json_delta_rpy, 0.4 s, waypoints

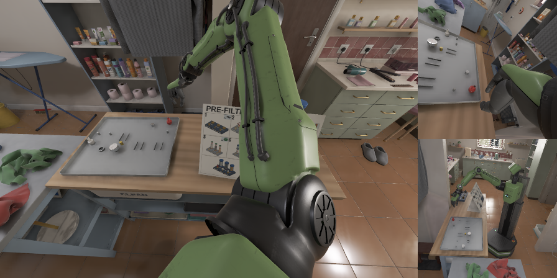R 610 -405 162, 0 0 -100, 98 19 0, 14, tips 15 26 124, 15 67 125, 6 44 74, -10 40 66. Base. Head -49 48. Camera 102 -60 563, 44 -50 -75, -75 -66 0

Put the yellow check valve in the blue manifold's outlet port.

{"arm": {"position": {"x": 0.2, "y": 0.7, "z": 0.6}, "rotation": {"roll": -0.1, "pitch": 0.0, "yaw": 0.0}, "grip": 0.15, "thumb": {"thumb_x": -0.2, "thumb_y": -0.2, "thumb_z": 0.0}, "index": {"index_x": -0.3, "index_y": 0.5, "index_z": 0.0}, "middle": {"middle_x": -0.1, "middle_y": -0.1, "middle_z": 0.0}, "ring": {"ring_x": 0.0, "ring_y": 0.0, "ring_z": 0.1}}, "base": {"forward": 0.0, "left": 0.0, "turn_left": 13.9}, "head": {"pan": 0.1, "tilt": 0.0}}
